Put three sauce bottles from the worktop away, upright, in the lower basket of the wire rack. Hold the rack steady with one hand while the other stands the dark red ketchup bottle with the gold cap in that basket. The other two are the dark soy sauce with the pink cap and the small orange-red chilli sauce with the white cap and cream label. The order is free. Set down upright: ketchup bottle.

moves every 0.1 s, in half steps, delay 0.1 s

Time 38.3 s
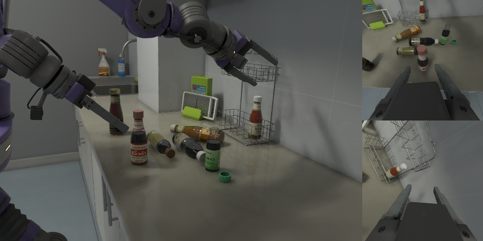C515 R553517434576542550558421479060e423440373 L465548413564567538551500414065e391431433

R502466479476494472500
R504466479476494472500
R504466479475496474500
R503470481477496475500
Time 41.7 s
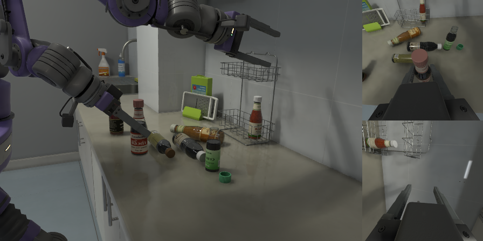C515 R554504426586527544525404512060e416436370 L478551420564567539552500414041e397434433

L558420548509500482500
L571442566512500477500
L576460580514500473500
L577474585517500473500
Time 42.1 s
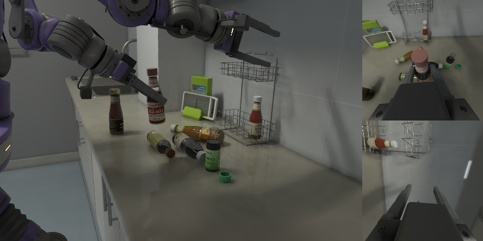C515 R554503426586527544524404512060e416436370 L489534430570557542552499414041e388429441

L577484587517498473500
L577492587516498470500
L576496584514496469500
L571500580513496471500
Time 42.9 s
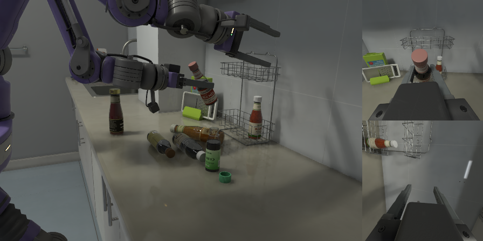C515 R554504426586528544525404512060e416436370 L520530463583516553554496416041e415443442

hold
hold
hold
L520500508500500496500
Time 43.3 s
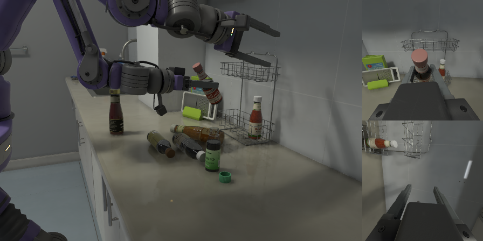C515 R554503426586528544525404512060e416436370 L522530466584512554554495416041e418445442

L541504517501500494500
L552510522501500494500
L550512521
L549514523499502497500
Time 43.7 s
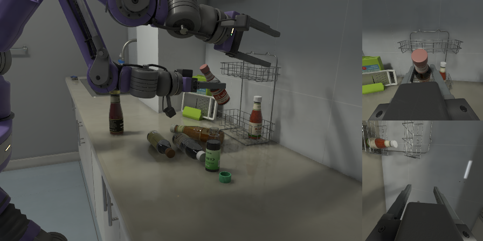C515 R554504426586528544525404512060e416436370 L530532469584509554554494416041e422449443

L548520520497504501500
L546528519497504505500
L543534518495502509500
L537540515493502514500
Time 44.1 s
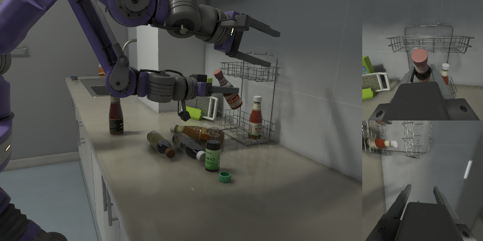C515 R554504426586528544525404512060e416436370 L540536473585511552553493415041e428455446

L532542512490504520500
L524538510489504521500
L520532506490506524500
L516526504490506524500
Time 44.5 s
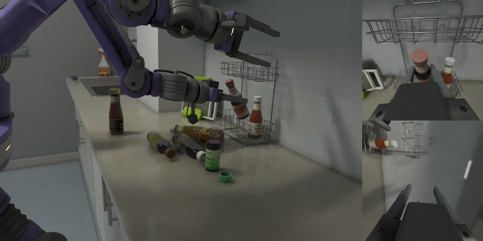C515 R554504426586528544525404512060e416436370 L547545476584525549552494415041e430458448

L512522502490506524500
L511520501490506524500
L509520500490506524500
L509518500490506524500
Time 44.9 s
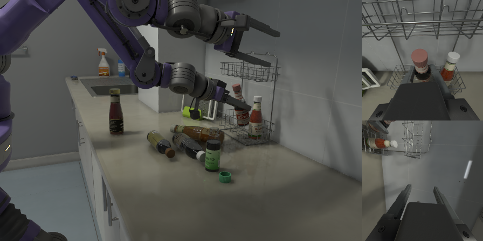C515 R554504426586528544525404512060e416436370 L551551477579544543549497413041e429456449

L508516497491506522500
L508514497494506520500
L506510497494506515500
L504506497495506513500
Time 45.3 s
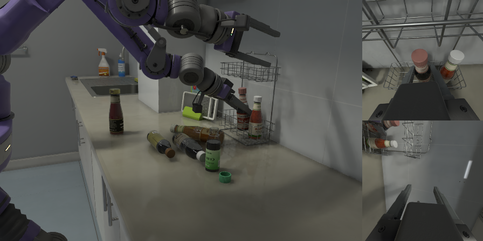C515 R554504426586528544525404512060e416436370 L552555477572559536545499411041e429456451

L504504497496506512500
L503504499496504507500
L503506499498502504500
L500504500
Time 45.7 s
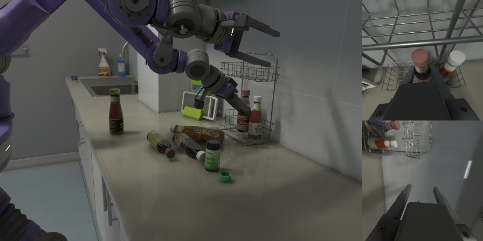C515 R554504426586528544525404512060e416436370 L553556476568566531542500409041e429456452

hold
hold
L500500500500502500511
hold
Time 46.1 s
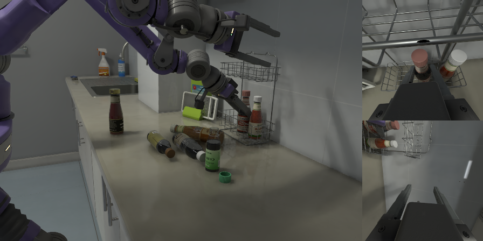C515 R554504426586528544525404512060e416436370 L553557476568566531541500409041e429457452

hold
hold
hold
hold
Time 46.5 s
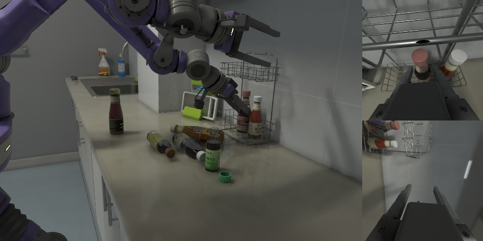C515 R554504426586528544525404512060e416436370 L553557476568566530541500409052e429457452

L486492493
L469484486
L456476481500498500500
L446474479500496500500
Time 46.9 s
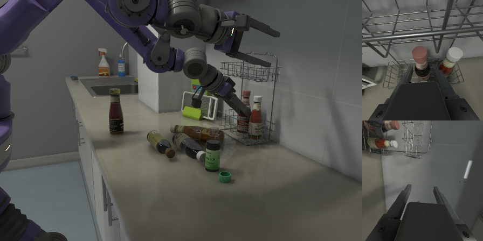C515 R554504426586528544525404512060e416436370 L550555475568566530541500409052e427454451

L431472478499490502500
L417474477499484502500
L405478480500474500500
L398482483500468500503
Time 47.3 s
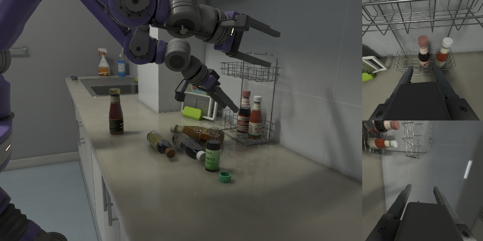C515 R554504426586527544525404512060e416436370 L536549470566567535547500412052e417445449

L395486486500466500500
L395490486500464500507
L396492487500462500500
L398492488499462502504
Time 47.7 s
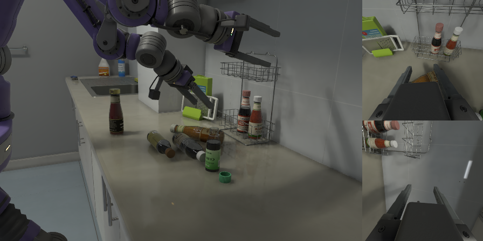C515 R554504426586527544525404512060e416436370 L513546467556567550567499426059e407438445

L398494488501464503500
L398494488501464503504
L400496489499462502500
L402496490500462500500
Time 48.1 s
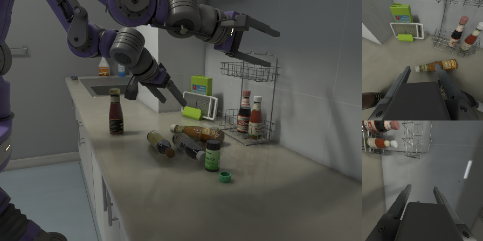C515 R554504426586527544525404512060e416436370 L491545464540567563584500446067e400434443

L399498490500462500500
L399498490499462502500
L400500493499464502500
L402502494499464502503
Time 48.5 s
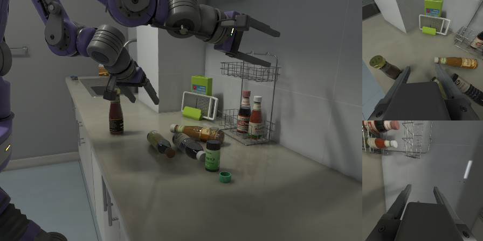C515 R554504426586527544525404512060e416436370 L470544463522567571596499471067e394431442

L406504499499466502500
L419508503499470502500
L445516514499478502500
L470522523499488502500
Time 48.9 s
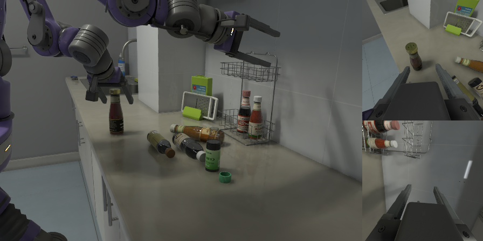C515 R554503426586527544525404512060e416436370 L450544463504567574600499495070e390430443

L486516518
hold
hold
hold
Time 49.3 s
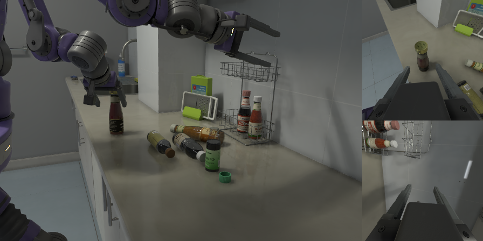C515 R554504426586528544525404512060e416436370 L446547466500567574600500500070e392431443

hold
hold
L502512513502500501500
L504524527
L503534538
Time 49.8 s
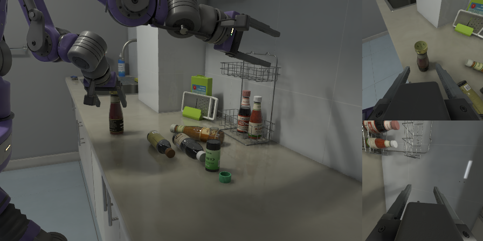C515 R553503426586527544524404512060e416436370 L446548467500567574600500500070e393431442

L501538541
L499536540
L499532538
L499526529
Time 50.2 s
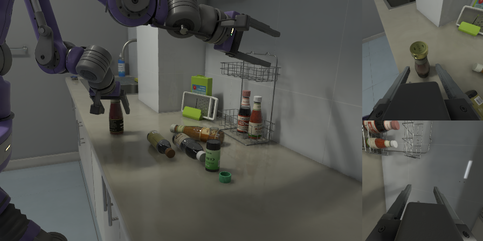C515 R554504426586528544525404512060e416436370 L447556475500567575600500500070e402435442

L499518520
L500510509
hold
L500500500
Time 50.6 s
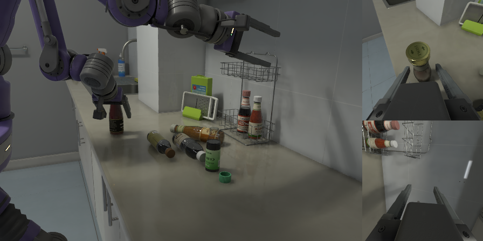C515 R554504426586528544525404512060e416436370 L446560480500567575600500500070e407437443

L500500500500500500465
hold
hold
hold
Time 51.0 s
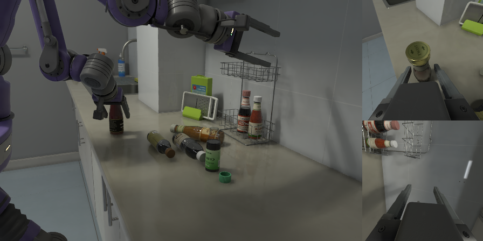C515 R554504426586527544525404512060e416436370 L446560480500567575600500500054e407437443

hold
hold
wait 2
R484512514500496500500 L500476500
R466524530500492500503 L497450501498500499500
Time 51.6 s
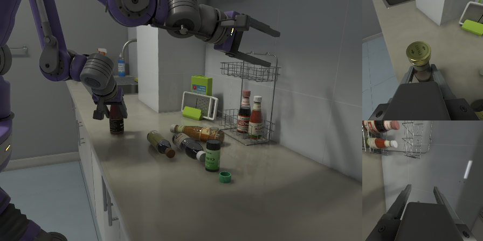C515 R553504426586528544525404512060e416436370 L446560480500567574600500500045e407438443

R451536547500490500500 L498424504500504500500
R443546558500488500500 L501406507503510499500
R453548565500488500500 L507404513504522500500
R472546562500488500500 L513414518506532501500
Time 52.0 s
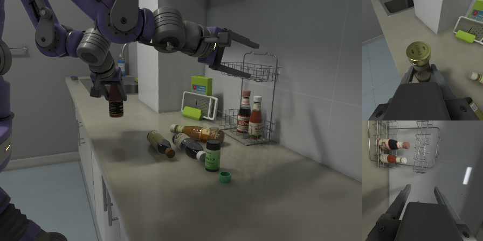C515 R543512437582527550523404514063e417436372 L447543481503567574600500495045e387429446

R501536550 L524432519508536502500
R520522535 L533448515509538500500
R520510517 L540464510507538499500
L546474506507538499500
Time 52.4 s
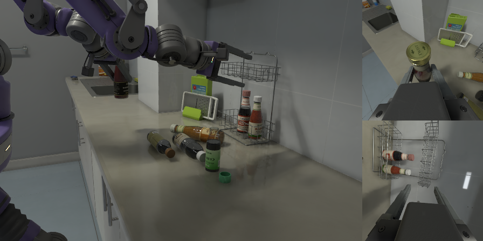C515 R544519447580527554522404515063e422440377 L452530484523564574595502469045e365426450

L553480503507538499500
L556484500505538498500
L556488500506536497500
L556490500506536497500
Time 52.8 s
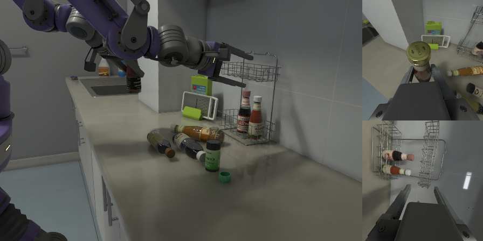C515 R544519447580527554523404515063e423441377 L464526485543560567583503444045e359426449

L557492498507536495500
L557494498507536495500
L556496497508536493500
L556498495508536493500
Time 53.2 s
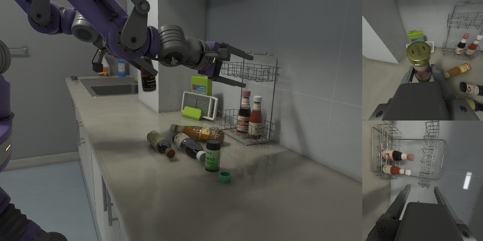C515 R544519447580527554523404515063e423441377 L476524485562555556565504424045e361426448

L555502495509536491500
L555502495508536488500
L550504494506534488500
L545504496506530488500
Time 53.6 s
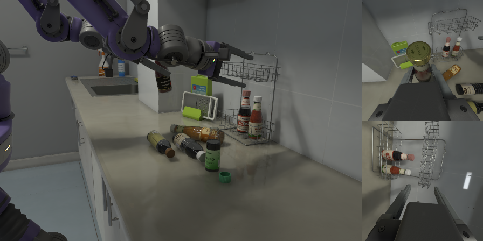C515 R544519447580527554523404515063e423441377 L488525483579547540543505410045e369426447

L538502497506526488500
L529500497506520488500
L522502496505516491500
L520502497504514493500
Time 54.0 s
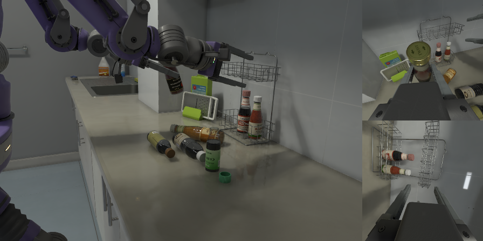C515 R544519447580527554523404515063e423441377 L495526483588538527527506404045e380427450

L517500498504512493500
L517500498504512493500
L514502498502510492500
L514502498502510492500
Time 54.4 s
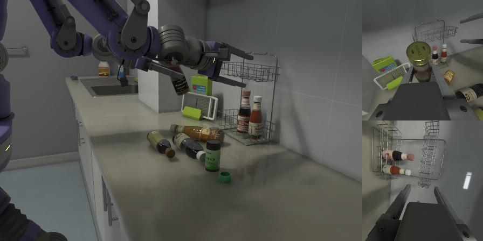C515 R544519447580527554523404515063e423441377 L499526482592533520519507402045e387429452

L515502497502510492500
L518502496503512490500
L520502497504514488500
L523502494503516486500
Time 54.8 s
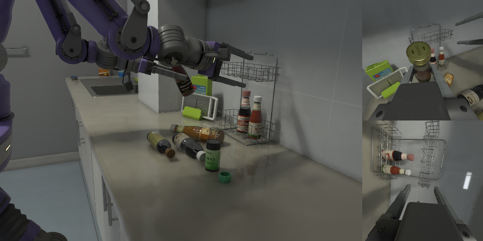C515 R544519447580527554523404515063e423441377 L503527482596526513511507401045e394432455

L531504493502518483500
L535506493502522479500
L537506494501524476500
L534504495501522476500
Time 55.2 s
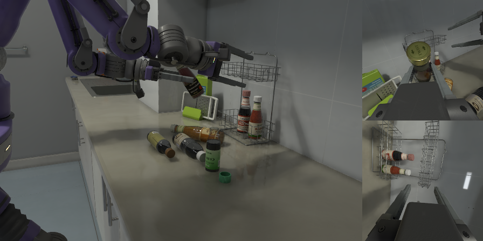C515 R544519447580527554523404515063e423441377 L510528480599513499498508400045e406438461

L526504493501516480500
L518502496500512487500
L510500498499508493500
L503500499
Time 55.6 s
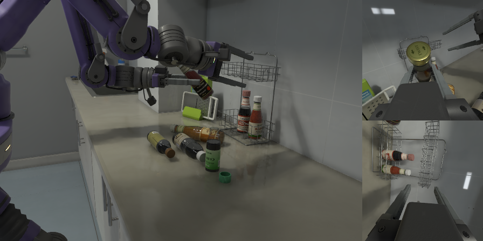C515 R544519447580527554523404515063e423441377 L515529479599500487487510401045e416448467

hold
hold
R515504510
R530510520
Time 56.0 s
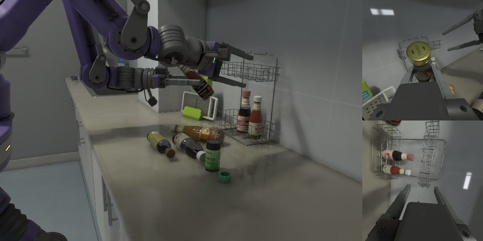C515 R544519447580527554523404515063e423441377 L515529479599500486487509401045e417448468

R538514527
R538514527
R533510524 L500498500501500498500
R527508518
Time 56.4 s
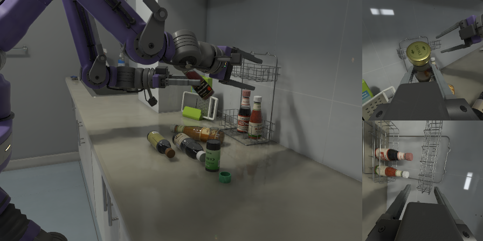C515 R552522452580527554523404515063e429446381 L515530479599500487487509401045e417448468

R515506510
hold
hold
R498498499499500502471
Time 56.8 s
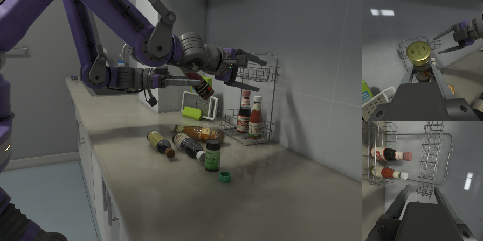C515 R555523454580527554523404515063e431449382 L515530479599500487487510401045e417449468

hold
hold
hold
R500500500501500498494
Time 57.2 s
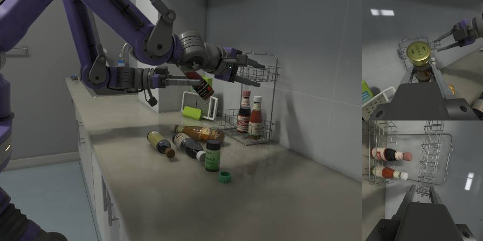C515 R555523454580528554523404516037e431448382 L515530479599500487487510401045e417449468

hold
hold
hold
L519504507501494494500
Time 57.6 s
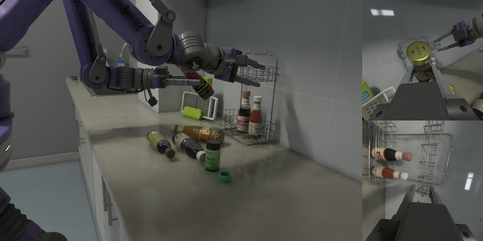C515 R555523454580528554523404515037e431448382 L515530479599500487487510401045e417449468

L539510516503490490500
L552514520505490491500
L553516523504490493500
L552518520503488499500
